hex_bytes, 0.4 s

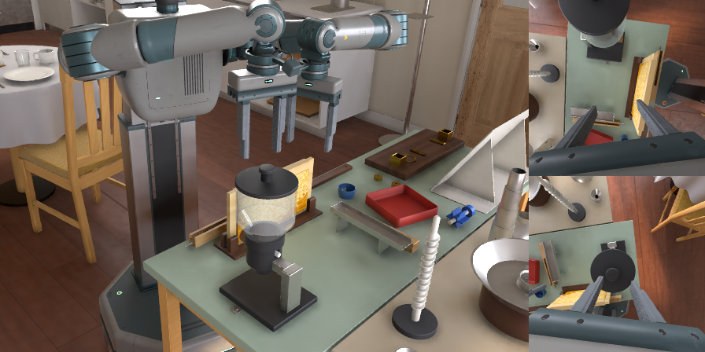R 6 465 994, -1 100 1, -88 0 -47, 63. L 125 536 1192, 0 100 0, -87 0 50, 92. Base. Camera 849, 1 47 88, 100 -3 0

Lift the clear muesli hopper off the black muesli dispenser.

8407CE82480080080081F7FD8238088087F38584E3800800800
